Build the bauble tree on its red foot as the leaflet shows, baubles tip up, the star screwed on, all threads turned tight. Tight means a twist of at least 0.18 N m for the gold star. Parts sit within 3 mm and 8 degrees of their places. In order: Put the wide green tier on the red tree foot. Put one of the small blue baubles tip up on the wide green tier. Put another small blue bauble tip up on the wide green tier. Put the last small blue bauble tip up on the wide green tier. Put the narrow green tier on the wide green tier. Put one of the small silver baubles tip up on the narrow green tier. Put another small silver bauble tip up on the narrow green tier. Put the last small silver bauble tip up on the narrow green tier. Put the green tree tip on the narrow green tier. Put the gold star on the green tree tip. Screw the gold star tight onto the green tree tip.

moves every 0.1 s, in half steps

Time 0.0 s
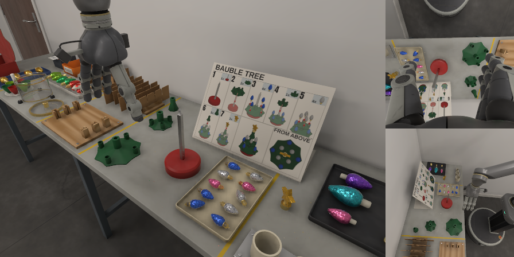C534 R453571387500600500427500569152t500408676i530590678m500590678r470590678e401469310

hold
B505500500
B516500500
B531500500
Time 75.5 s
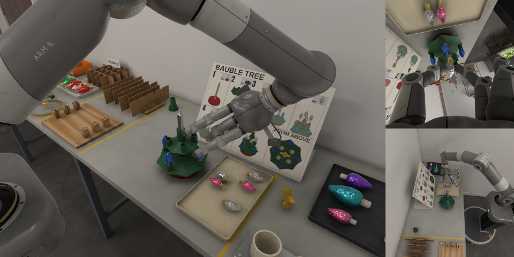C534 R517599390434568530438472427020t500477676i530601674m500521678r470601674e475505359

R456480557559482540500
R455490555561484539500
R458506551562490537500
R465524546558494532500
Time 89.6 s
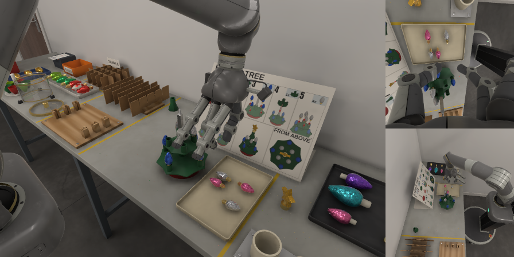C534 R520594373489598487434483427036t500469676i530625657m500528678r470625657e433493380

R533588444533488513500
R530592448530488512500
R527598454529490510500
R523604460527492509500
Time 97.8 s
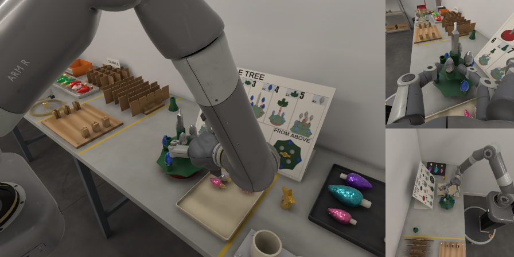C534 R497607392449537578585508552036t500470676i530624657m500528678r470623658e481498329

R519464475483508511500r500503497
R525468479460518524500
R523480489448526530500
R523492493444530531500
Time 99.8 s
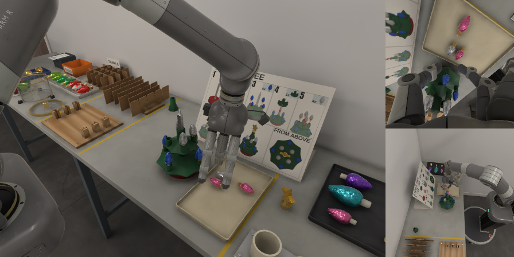C534 R523616388493600506467503406036t500470676i530624657m500529678r470625656e442497381

R518536509471568485500
R516538506473564482500
R513540505479552484500
R505542502487534486500
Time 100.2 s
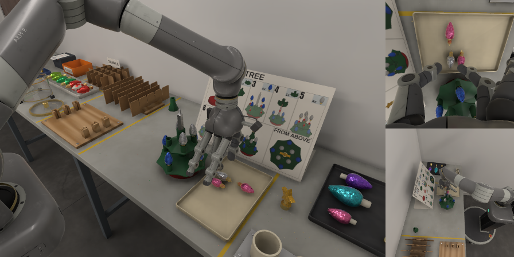C534 R526624389504599488430494429036t500470676i530624657m500529678r470625656e434514397

R503530501494518492500
R502512499
hold
hold
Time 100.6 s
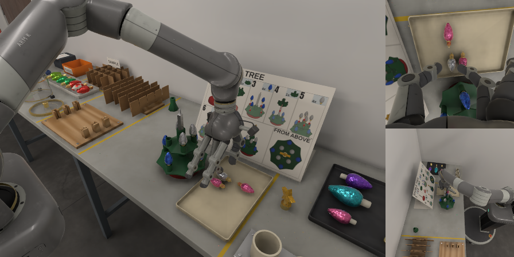C534 R527627389506599486426495433036t500470676i530624657m500529678r470625656e432519400

R497516499500496500500t500501500m500498500
R497532499500492500500t500502500i500500501m500497500r500499501
R497538499500488500500t500505499i500496504m500493498r500493506
R497534499500490500500t500501500i500500501m500498500r500499500
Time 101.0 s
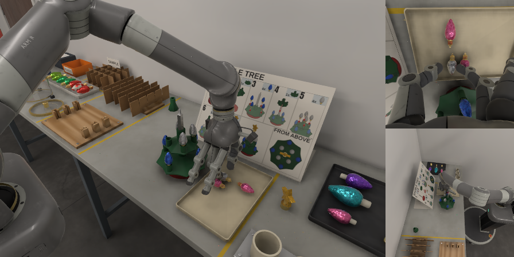C534 R526634389506599487431495428029t500472675i530623659m500524677r470622659e433521401

R499524498500494500500t500503499i500497502m500495499r500498502
R499516498t500501500i500501499m500500501r500503497
Rt500500501i500503497m500502501r500502498
Ri500505496r500502498
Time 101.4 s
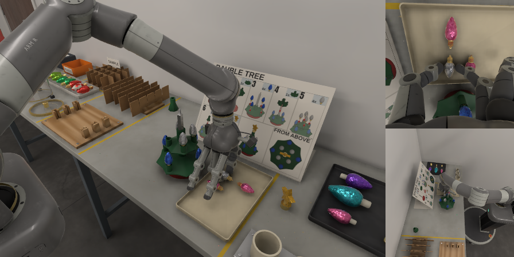C534 R526637389506599487432495427028t500473676i530621660m500524678r470623658e434522401

Ri500505496
Ri500503497
Rt500504500i500501499m500496500
Rt500505500m500495500
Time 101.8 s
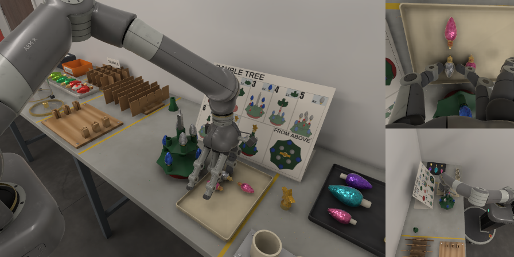C534 R526637389507599487432495427026t500474676i530623659m500523678r470625657e434522401

Rt500505500m500495500
Rt500503499i500501499m500496499r500499502
Rt500505498i500497502m500492497r500494505
Ri500494505r500493506
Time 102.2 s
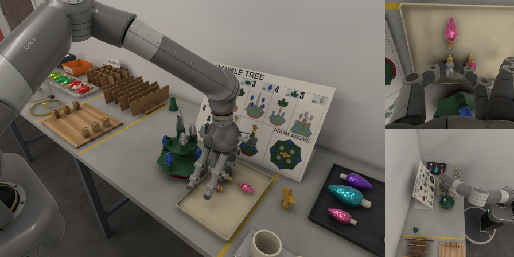C534 R526637389506599487432495427021t500477676i530621660m500521678r470623658e434522401

R500498500t500505498i500493505m500492497r500491508
R500478500i500496503r500495503
R500452500499498498500t500505499i500498501r500497502
R495422503496482495500i500501499r500496502
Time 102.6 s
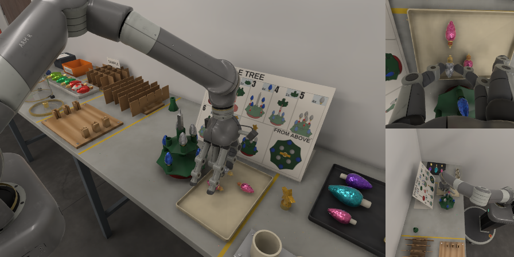C534 R526631389507599487433495426020t500477676i530609669m500521678r470612667e432519400

R488400503495466494500i500502499r500493504
R483388506491454491500
R478384506489448490500m500493498r500493504
R474388510484444490500i500501499r500493504
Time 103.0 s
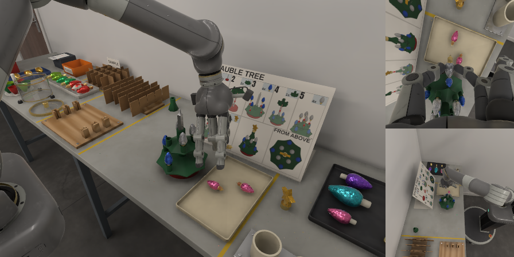C534 R522604390520597485465493407020t500477676i530611668m500521678r470604672e419503393

R471392509481440489500
R469396510477438489500i500499500
R469400510474438488500i500497502
R469408513470438488500i500495503
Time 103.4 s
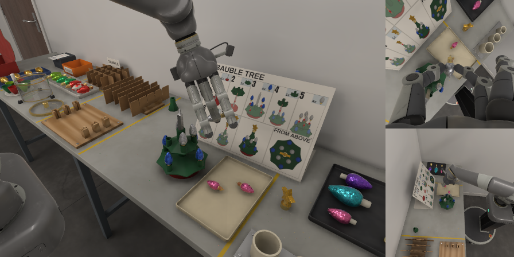C534 R516582392537591483510478403020t500477676i530609669m500521678r470600674e401490381

R466416512465436488500
R464424513463436489500
R462434514459436489500i500497501
R464446513455438489500
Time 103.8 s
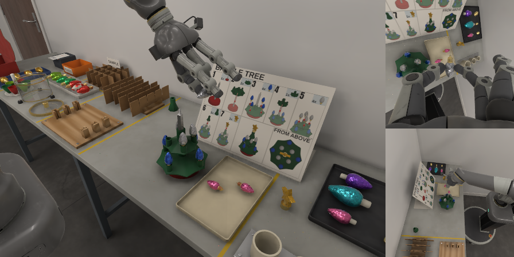C534 R508566395554582481550450429020t500477676i530604672m500521678r470600674e386483369

R462456514452440488500i500497501
R462466514448442489500i500497502
R461478512444444489500
R462490514442448490500
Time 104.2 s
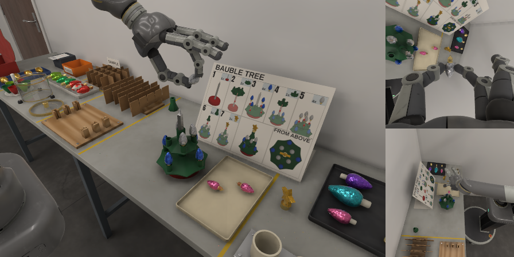C534 R500559397570568478565427481020t500477676i530601674m500521678r470600674e373484362

R462502514442450490500
R464514513438454490500
R463526511436456491500
R464538513436460491500
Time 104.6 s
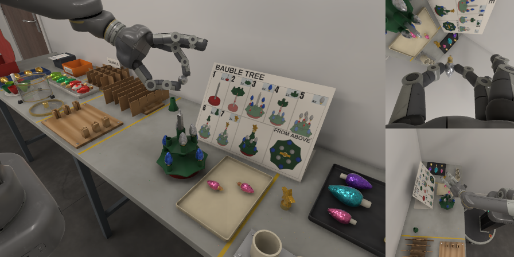C534 R492563400583552477556428540020t500477676i530600674m500521678r470600674e361491362

R465550510434464492500
R466562512432468493500
R466574512432470493500
R469584509432474493500
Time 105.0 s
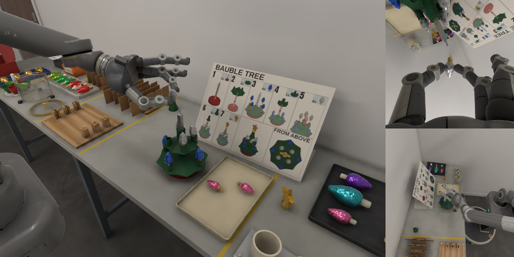C534 R485575402590535476539453579020t500477676i530600674m500521678r470600674e350505369

R471592509434478492500
R476600510439482494500
R481602507446488495500
R489584501463492498500
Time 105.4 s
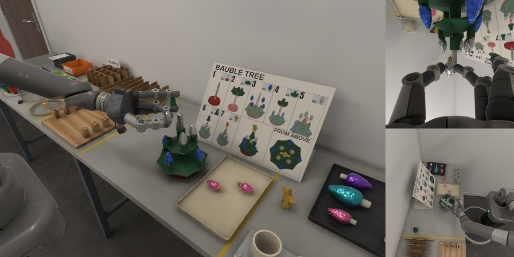C534 R480598404596516476524498597020t500477676i530600674m500521678r470600674e343528380

R495560498480496501500
R497530499492498502500
R500510500
hold
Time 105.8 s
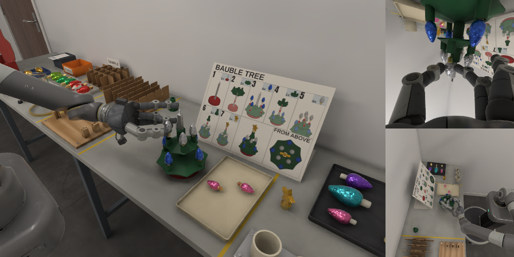C534 R479604404596515477523504597020t500477676i530600674m500521678r470600674e343535382

hold
hold
hold
R499506498505500497500
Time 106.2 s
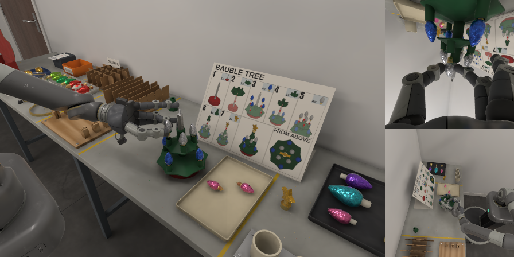C534 R479604404596515477523503597020t500477676i530600674m500521678r470600674e343535382

R499512498509500496500
R499518498
R500520500501500502500
R504516498501500511500
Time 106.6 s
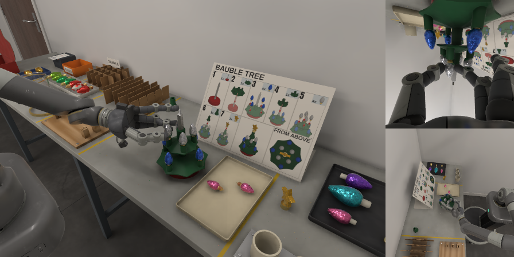C534 R479608404596516477523500597020t500477676i530600674m500521678r470600674e342538383

R504512498502500517500
R504506498502500513500
hold
hold
